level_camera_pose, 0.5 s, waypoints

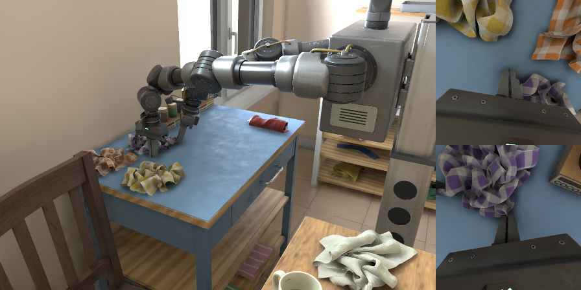R -154 611 1356, -34 94 -1, -9 -3 100, 2. L -237 612 1227, -1 100 0, -87 -1 49, 2. Base. Camera 1385, 0 43 90, 100 1 0
R462653589466594499491497600002 L441653557499600500413499549002 B500500500

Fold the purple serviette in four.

R464650591467594502485493599000 L442650557498600501413498550000
